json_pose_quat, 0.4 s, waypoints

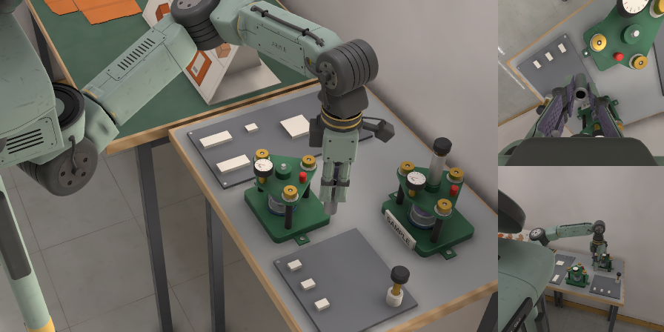R 614 -279 156, 1 -1 -100, 55 84 0, 22. Base. Camera 64 -927 1005, 37 62 -69, 86 -50 1
{"arm": {"position": [0.614, -0.279, 0.156], "rotation": [0.004, 0.285, 0.959, -0.002], "gripper": 0.022}, "base": [0.000, 0.000, 0.000]}

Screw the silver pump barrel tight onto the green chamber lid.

{"arm": {"position": [0.598, -0.194, 0.189], "rotation": [0.000, 0.142, 0.990, -0.001], "gripper": 0.016}}
